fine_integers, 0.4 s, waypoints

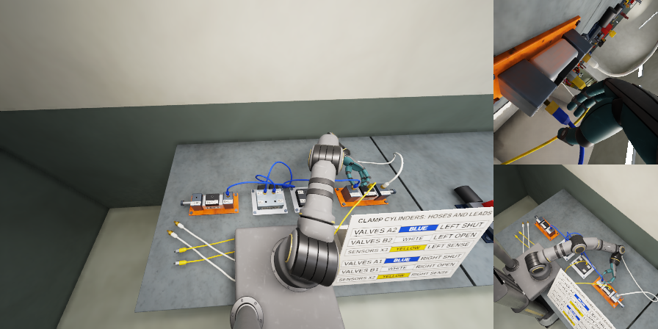R 318 -317 957, -97 20 -14, -21 -98 0, 27, tips 12 19 105, 20 59 105, 5 59 105. Base. Camera 13 154 1544, 59 -3 -81, -6 -100 0
31846,-31690,95698,-22653,2323,19586,2732,1231,1919,10471,2015,5901,10540,493,5921,10509,0,0,0

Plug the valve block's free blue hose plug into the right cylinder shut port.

31721,-31890,95750,-22657,2328,19583,1158,1240,2794,10477,2019,4971,10549,492,5086,10517,-7,-9,-3
